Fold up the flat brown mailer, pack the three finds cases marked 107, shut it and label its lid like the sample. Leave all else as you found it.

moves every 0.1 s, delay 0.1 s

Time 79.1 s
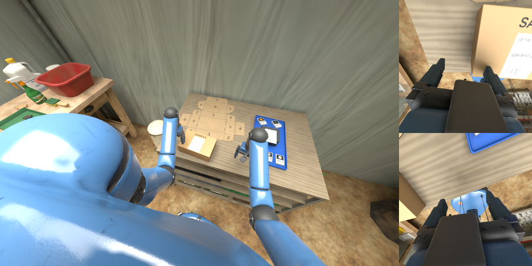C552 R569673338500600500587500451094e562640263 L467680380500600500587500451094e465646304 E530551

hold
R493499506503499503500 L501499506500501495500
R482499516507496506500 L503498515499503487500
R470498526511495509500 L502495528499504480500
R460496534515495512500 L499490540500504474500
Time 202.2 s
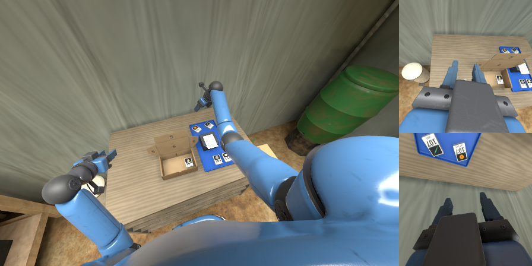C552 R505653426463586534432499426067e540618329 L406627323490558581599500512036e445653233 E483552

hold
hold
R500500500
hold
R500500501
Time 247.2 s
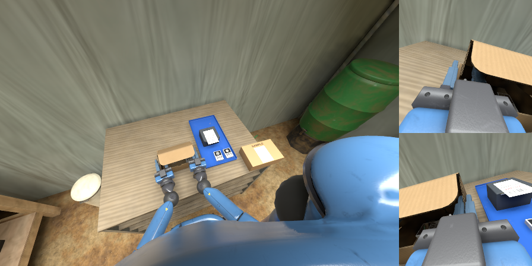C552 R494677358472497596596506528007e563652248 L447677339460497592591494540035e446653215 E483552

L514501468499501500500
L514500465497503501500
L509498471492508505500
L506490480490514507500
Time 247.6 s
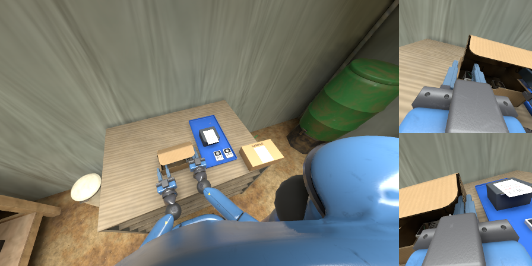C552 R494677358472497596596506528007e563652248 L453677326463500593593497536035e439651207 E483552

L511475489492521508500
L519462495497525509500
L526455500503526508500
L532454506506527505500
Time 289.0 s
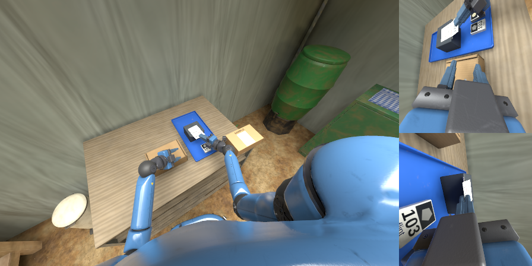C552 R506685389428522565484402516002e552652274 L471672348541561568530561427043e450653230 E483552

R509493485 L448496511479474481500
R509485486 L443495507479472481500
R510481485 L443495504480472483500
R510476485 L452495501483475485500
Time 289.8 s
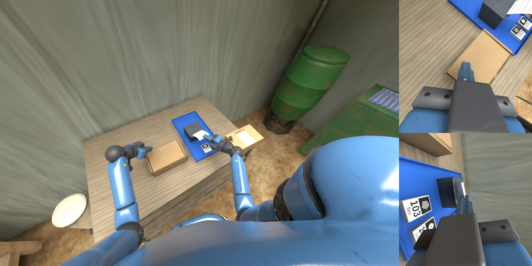C552 R512670378427522565483402513000e553653260 L433669353531576557588500453000e441650249 E483552

R469466495514500509500
R467465494515501510500 L500500500500500500500
R467467492514503511500
R467470489511505511500
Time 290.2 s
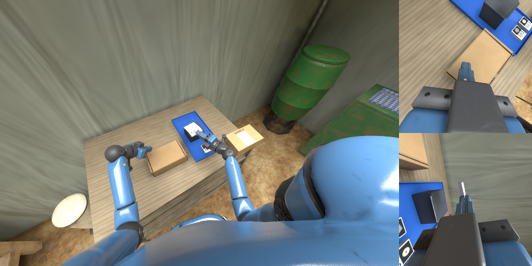C552 R499655375426499567495400493000e553653256 L432669353530577557588500453000e441650249 E483552

R467475486507507510500
R470487484502507508500
R473499483497506505500
R474508481493505502500
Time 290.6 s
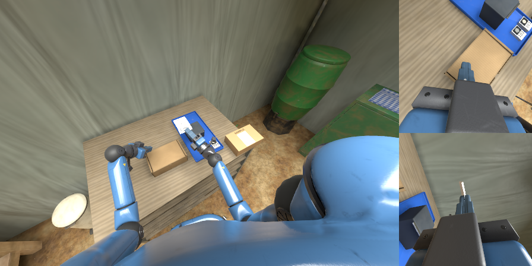C552 R484645369434481573508402482000e555653253 L432669353530577557588500453000e441650249 E483552

R472516478490503499500
R472523475488500496500
R473528472488498494500
R474529470488496493500
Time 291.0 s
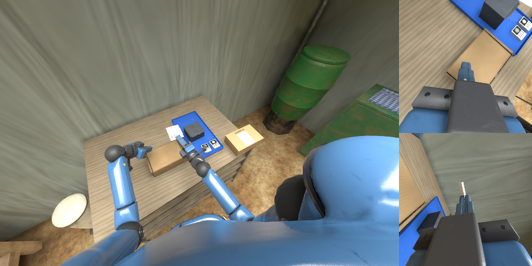C552 R474650361438490578508401494000e558653251 L432669353530577557588500453000e441650249 E483552

R475529468488494492500
R478526468490493492500
R483521473492493493500
R488515481494495495500
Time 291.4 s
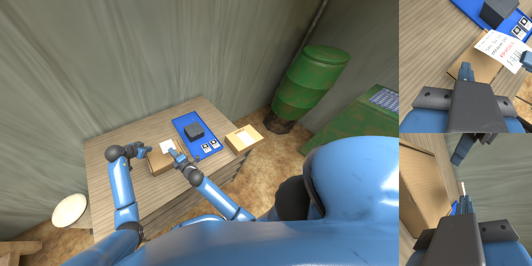C552 R461664346433513573495401513000e561653251 L432669353530577557588500453000e441650249 E483552

R494507491
hold
hold
R501499500
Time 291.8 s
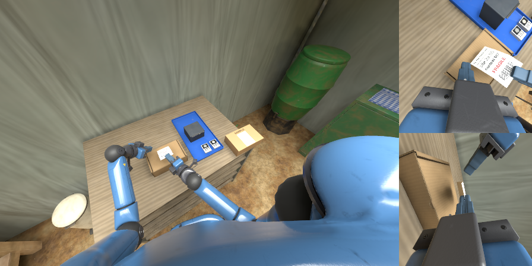C552 R458668341430520569490402518000e562653251 L432669353530577557588500453000e441650249 E483552

hold
R500503500
R499509501
R498516502
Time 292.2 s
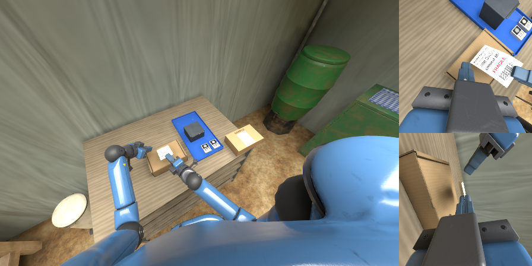C552 R458669341430520569490402518000e562653251 L432669353530577557588500453000e441650249 E483552

R497521503
R497522503
R498519503
R498515502
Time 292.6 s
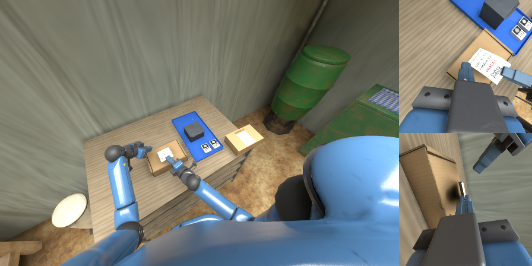C552 R457677342430520569490402518000e560653253 L432669353530577557588500453000e441650249 E483552

R498512501
R499508500
R500504500
R500501500
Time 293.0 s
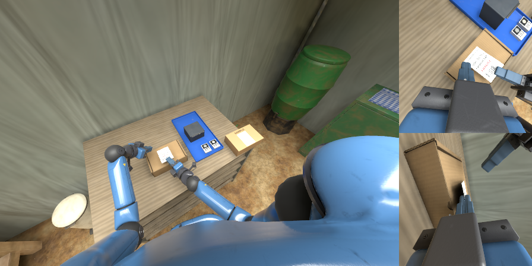C552 R457682343430520569490402518000e559653254 L432669353530577557588500453000e441650249 E483552

hold
hold
hold
hold
R500499501
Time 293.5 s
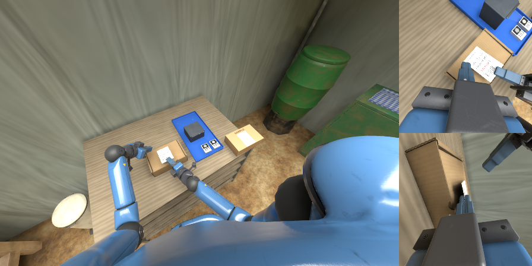C552 R457683343430520569490402518000e558653254 L432669353530577557588500453000e441650249 E483552

hold
hold
hold
L508506505
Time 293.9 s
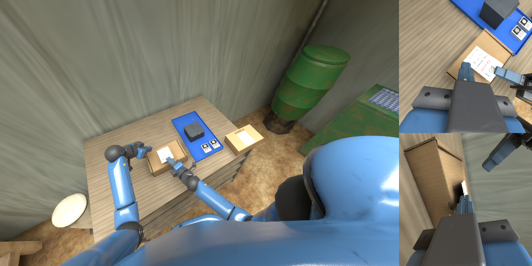C552 R457683343430520569490402518000e558653254 L432669353530577557588500453000e441650249 E483552

L517512510
L523516514
L527519517
L526520516
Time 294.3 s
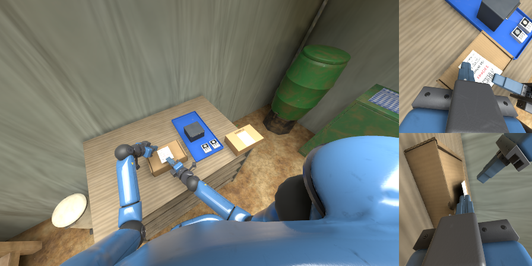C552 R457683343430520569490402518000e558653254 L440675358530577557588500453000e443650250 E483552

L520519512
L512516507
L505514502
L500512500
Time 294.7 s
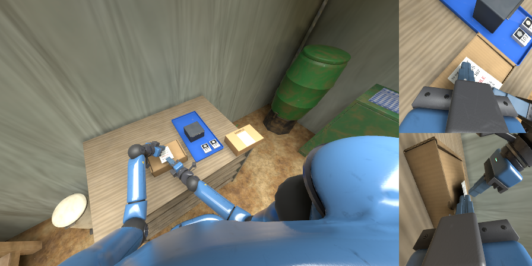C552 R457683343430520569490402518000e558653254 L448683363530577557588500453000e445650252 E483552

L500509499
L500504500
L500504500
hold
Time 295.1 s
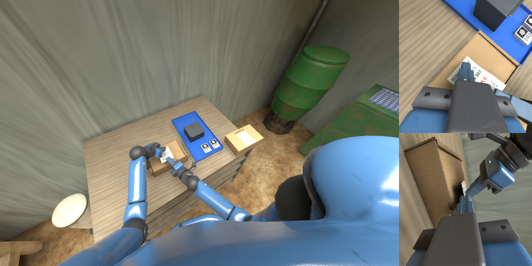C552 R456683344431520569490402518000e558653255 L448686363530576557588500453000e445650252 E483552

hold
R500499500500500500516
hold
hold
hold
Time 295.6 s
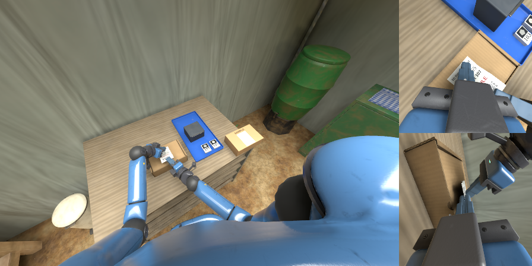C552 R456683344431520569490402518000e558653254 L448686363530576557588500453000e445650251 E483552

hold
hold
hold
hold
R502500498
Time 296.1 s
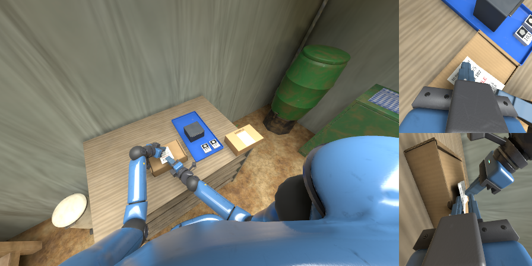C552 R456682344431520569490402518017e558653254 L448686363530576557588500453000e445650252 E483552

R507500493
R512500488
R515499485
R515498486
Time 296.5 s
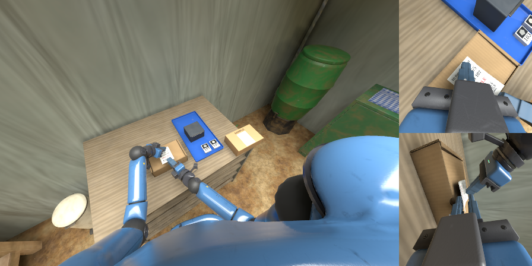C552 R459682340431520569490402518017e561653252 L448686363530576557588500453000e445650252 E483552

R512498490499499499500
R508499495
R505500501499499498500
R503499504499499498500
